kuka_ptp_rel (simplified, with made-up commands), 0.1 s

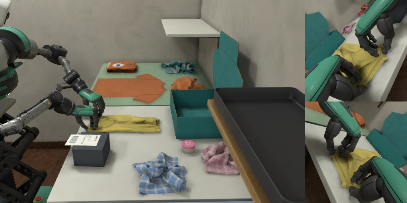R joints 61 51 -77 128 24 -54 52, 450 -27 818, 18 13 -98, 81 54 22, 9, tips 15 33 124, 21 56 126, 4 58 125, -13 55 122, -28 55 110. L joints 62 60 -77 129 26 -47 51, 458 75 818, 19 -13 -97, -82 52 -23, 11, tips 15 -32 124, 21 -59 125, 4 -56 125, -13 -52 122, -28 -60 110. Torso joints 206. Base. Camera 706 -1148 1418, 2 92 -40, 100 -2 0

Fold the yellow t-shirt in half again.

R: PTP_REL {A1 0.06, A2 -0.26, A3 0.00, A4 -0.28, A5 0.07, A6 -0.01, A7 -0.08}
R: GRIP(2.0)
R: SET_index({index_x 0.0, index_y -1.9, index_z -0.4})
R: SET_middle({middle_x 0.0, middle_y -1.5, middle_z 0.1})
R: SET_ring({ring_x 0.0, ring_y -1.5, ring_z 0.0})
R: SET_little({little_x -0.1, little_y -1.3, little_z 0.0})
L: PTP_REL {A1 0.03, A2 -0.11, A3 0.00, A4 -0.15, A5 0.06, A6 0.03, A7 -0.06}
L: GRIP(3.5)
L: SET_thumb({thumb_x 0.1, thumb_y -1.2, thumb_z -0.4})
L: SET_index({index_x 0.0, index_y 1.7, index_z 0.0})
L: SET_middle({middle_x 0.0, middle_y 1.3, middle_z -0.4})
L: SET_ring({ring_x 0.0, ring_y 0.9, ring_z 0.0})
L: SET_little({little_x 0.0, little_y 1.9, little_z 0.4})
